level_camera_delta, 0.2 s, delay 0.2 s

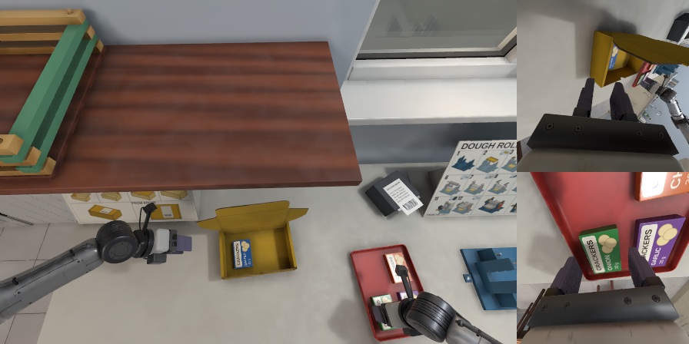R 380 790 -43, 0 100 0, 99 0 13, 75. L -210 688 121, 64 77 8, 76 -64 10, 28. Base. Head 0 63. Camera 846, 0 89 45, 100 0 0

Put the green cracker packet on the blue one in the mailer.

R500534498500499500500 L500500500 B500500500
